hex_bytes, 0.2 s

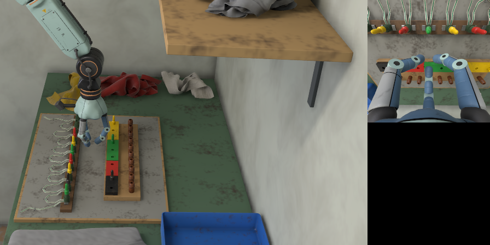R -201 958 1523, 1 100 -1, 42 0 91, 20, tips 0 -18 147, 16 9 147, -15 9 146. Base. Camera 1861, 4 50 87, 100 -8 0

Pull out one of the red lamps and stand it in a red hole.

9DA9147D9800800800DB8800800800800800800800800800800800800
